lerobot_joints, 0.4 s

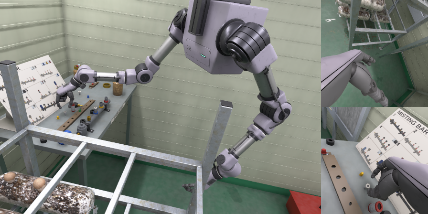R joints 26 10 65 13 -52 -4, 634 -350 942, 5 2 -100, 100 -1 5, 18, tips 15 24 125, 22 70 126, 5 43 74, -11 40 66, -27 38 59. L joints -49 3 88 90 -21 0, 51 136 759, 29 -85 -44, -56 -53 64, 96, tips 15 12 123, 26 -105 124, 5 -106 125, -16 -106 122, -40 -102 103. Torso joints 788. Base. Camera 547 742 1546, -36 -80 -48, -93 34 13
{"right_j1.pos": 25.8, "right_j2.pos": 9.6, "right_j3.pos": 65.1, "right_j4.pos": 12.9, "right_j5.pos": -51.6, "right_j6.pos": -4.5, "right_grip.pos": 18, "right_thumb_x.pos": 15.0, "right_thumb_y.pos": 23.9, "right_thumb_z.pos": 124.7, "right_index_x.pos": 22.5, "right_index_y.pos": 69.6, "right_index_z.pos": 126.0, "right_middle_x.pos": 5.0, "right_middle_y.pos": 43.3, "right_middle_z.pos": 73.9, "right_ring_x.pos": -11.3, "right_ring_y.pos": 39.9, "right_ring_z.pos": 65.6, "right_little_x.pos": -27.0, "right_little_y.pos": 37.6, "right_little_z.pos": 59.2, "left_j1.pos": -48.8, "left_j2.pos": 3.0, "left_j3.pos": 87.7, "left_j4.pos": 89.6, "left_j5.pos": -21.4, "left_j6.pos": -0.2, "left_grip.pos": 100, "left_thumb_x.pos": 15.0, "left_thumb_y.pos": 12.0, "left_thumb_z.pos": 123.1, "left_index_x.pos": 25.9, "left_index_y.pos": -105.5, "left_index_z.pos": 124.4, "left_middle_x.pos": 5.0, "left_middle_y.pos": -106.2, "left_middle_z.pos": 125.3, "left_ring_x.pos": -16.1, "left_ring_y.pos": -106.3, "left_ring_z.pos": 121.7, "left_little_x.pos": -39.7, "left_little_y.pos": -102.0, "left_little_z.pos": 103.2, "t1.pos": 787.8, "forward.pos": 0.0, "left.pos": 0.0, "turn_left.pos": 0.0}

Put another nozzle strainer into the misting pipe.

{"right_j1.pos": 26.6, "right_j2.pos": 9.3, "right_j3.pos": 61.5, "right_j4.pos": 12.6, "right_j5.pos": -48.3, "right_j6.pos": -5.0, "right_grip.pos": 18, "right_thumb_x.pos": 15.1, "right_thumb_y.pos": 23.8, "right_thumb_z.pos": 124.7, "right_index_x.pos": 22.5, "right_index_y.pos": 68.6, "right_index_z.pos": 126.0, "right_middle_x.pos": 5.0, "right_middle_y.pos": 43.3, "right_middle_z.pos": 74.0, "right_ring_x.pos": -11.5, "right_ring_y.pos": 39.7, "right_ring_z.pos": 65.4, "right_little_x.pos": -27.3, "right_little_y.pos": 37.5, "right_little_z.pos": 58.5, "left_j1.pos": -48.8, "left_j2.pos": 3.0, "left_j3.pos": 87.7, "left_j4.pos": 89.5, "left_j5.pos": -21.4, "left_j6.pos": -0.1, "left_grip.pos": 100, "left_thumb_x.pos": 15.0, "left_thumb_y.pos": 11.9, "left_thumb_z.pos": 123.1, "left_index_x.pos": 25.9, "left_index_y.pos": -105.4, "left_index_z.pos": 124.4, "left_middle_x.pos": 5.0, "left_middle_y.pos": -106.2, "left_middle_z.pos": 125.3, "left_ring_x.pos": -16.1, "left_ring_y.pos": -106.3, "left_ring_z.pos": 121.7, "left_little_x.pos": -39.7, "left_little_y.pos": -102.0, "left_little_z.pos": 103.2, "t1.pos": 787.8, "forward.pos": 0.2, "left.pos": 0.0, "turn_left.pos": 0.0}
